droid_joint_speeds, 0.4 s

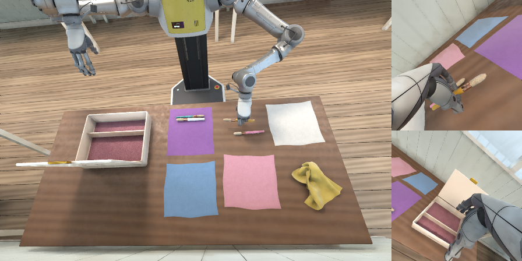R joints 44 92 -6 111 -91 90 -147, 497 -382 416, 0 0 -100, 100 0 0, 104, tips 9 -10 133, 25 112 135, 7 113 135, -11 113 131. L joints 40 62 -60 117 30 -64 68, 626 267 48, 0 0 -100, -100 6 0, 1, tips 18 -39 122, 19 -66 123, 7 -48 70, -11 -45 62. Torso joints 709. Base. Camera 1143 103 999, -44 -7 -89, 1 100 -9

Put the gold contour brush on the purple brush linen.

[0.00, 0.00, 0.00, 0.00, 0.00, 0.00, 0.00, 0.00, 0.000, 0.000, 0.000, 0.000, 0.000, 0.000, 0.000, 0.000, 0.000, 0.000, 0.000, 0.000, 0.13, -0.31, -0.12, 0.06, -0.14, -0.35, 0.23, 1.00, 0.000, 0.000, 0.000, 0.001, 0.003, -0.001, 0.000, 0.000, 0.000, 0.000, -0.002, 0.000, 0.000, 0.000, 0.000, 0.000]
